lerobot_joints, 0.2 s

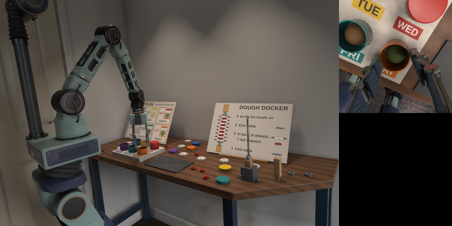R joints -3 34 10 122 -14 25 -26, 427 84 82, 0 0 -100, 76 -64 0, 53. Torso joints 392. Base. Camera -298 -1020 472, 65 74 -17, 74 -66 -8
{"j1.pos": -2.8, "j2.pos": 34.2, "j3.pos": 10.5, "j4.pos": 121.8, "j5.pos": -13.7, "j6.pos": 24.8, "j7.pos": -25.9, "grip.pos": 38, "t1.pos": 391.7, "forward.pos": 0.0, "left.pos": 0.0, "turn_left.pos": 0.0}

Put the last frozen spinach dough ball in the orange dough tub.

{"j1.pos": -3.2, "j2.pos": 35.5, "j3.pos": 10.0, "j4.pos": 121.5, "j5.pos": -14.1, "j6.pos": 23.8, "j7.pos": -25.6, "grip.pos": 14, "t1.pos": 391.7, "forward.pos": 0.1, "left.pos": -0.1, "turn_left.pos": 0.0}
